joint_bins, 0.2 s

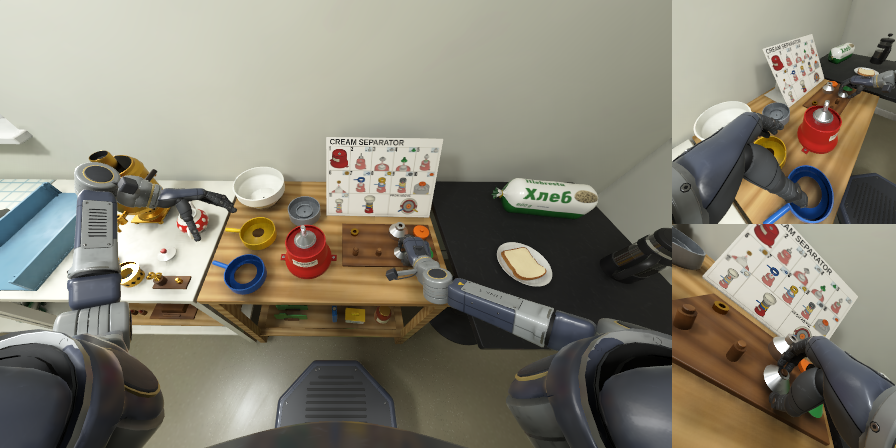R joints 70 56 -129 94 -26 -41 99, 506 -235 35, 36 -1 -93, 93 -1 36, 40, tips 15 19 124, 24 74 126, 6 73 125, -10 40 66, -21 39 60. L joints 58 54 -41 63 84 -101 -29, 488 330 230, -32 -48 -82, -83 55 0, 96, tips 15 12 123, 21 -106 124, 4 -106 125, -13 -107 122, -28 -104 102. Torso joints 598. Base. Head 0 52. Camera 108 1 712, 61 0 -79, 0 -100 0

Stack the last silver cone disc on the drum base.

128 128 128 128 128 128 128 93 128 130 127 128 127 128 128 128 127 128 128 126 129 128 126 128 128 128 128 128 128 128 255 128 128 128 128 128 128 128 128 128 128 128 128 128 128 128 128 128 128 128 128 128
